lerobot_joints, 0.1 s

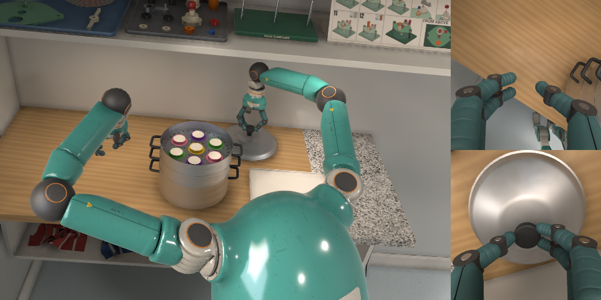R joints 131 63 -111 63 -61 81 159, 633 -309 86, -1 0 -100, 74 67 -1, 27, tips 0 -22 145, 12 21 146, -12 22 146. L joints 132 90 -77 111 -82 88 -39, 527 280 238, 42 0 -91, -1 -100 0, 26, tips 0 22 146, 12 -21 147, -12 -21 147. Torso joints 390. Base. Camera -539 596 1097, 65 -45 -61, -50 -86 10
{"right_j1.pos": 130.9, "right_j2.pos": 62.6, "right_j3.pos": -111.4, "right_j4.pos": 63.0, "right_j5.pos": -61.0, "right_j6.pos": 81.4, "right_j7.pos": 158.9, "right_grip.pos": 21, "right_thumb_x.pos": 0.0, "right_thumb_y.pos": -22.2, "right_thumb_z.pos": 144.7, "right_index_x.pos": 11.5, "right_index_y.pos": 21.5, "right_index_z.pos": 146.1, "right_middle_x.pos": -11.5, "right_middle_y.pos": 22.2, "right_middle_z.pos": 146.4, "left_j1.pos": 132.3, "left_j2.pos": 90.1, "left_j3.pos": -76.8, "left_j4.pos": 110.5, "left_j5.pos": -82.3, "left_j6.pos": 88.1, "left_j7.pos": -39.3, "left_grip.pos": 21, "left_thumb_x.pos": 0.0, "left_thumb_y.pos": 21.9, "left_thumb_z.pos": 145.6, "left_index_x.pos": 11.5, "left_index_y.pos": -21.1, "left_index_z.pos": 146.8, "left_middle_x.pos": -11.5, "left_middle_y.pos": -21.3, "left_middle_z.pos": 147.1, "t1.pos": 390.5, "forward.pos": 0.0, "left.pos": 0.0, "turn_left.pos": 0.0}

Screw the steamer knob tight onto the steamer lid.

{"right_j1.pos": 130.9, "right_j2.pos": 62.6, "right_j3.pos": -111.4, "right_j4.pos": 62.9, "right_j5.pos": -61.0, "right_j6.pos": 81.5, "right_j7.pos": 159.3, "right_grip.pos": 11, "right_thumb_x.pos": 0.0, "right_thumb_y.pos": -19.8, "right_thumb_z.pos": 143.7, "right_index_x.pos": 11.5, "right_index_y.pos": 19.5, "right_index_z.pos": 145.6, "right_middle_x.pos": -11.5, "right_middle_y.pos": 20.2, "right_middle_z.pos": 145.9, "left_j1.pos": 132.3, "left_j2.pos": 90.1, "left_j3.pos": -76.8, "left_j4.pos": 110.5, "left_j5.pos": -82.3, "left_j6.pos": 88.1, "left_j7.pos": -39.3, "left_grip.pos": 21, "left_thumb_x.pos": 0.0, "left_thumb_y.pos": 22.0, "left_thumb_z.pos": 145.6, "left_index_x.pos": 11.5, "left_index_y.pos": -21.2, "left_index_z.pos": 146.7, "left_middle_x.pos": -11.5, "left_middle_y.pos": -21.6, "left_middle_z.pos": 147.1, "t1.pos": 390.5, "forward.pos": -0.2, "left.pos": -0.1, "turn_left.pos": 0.0}
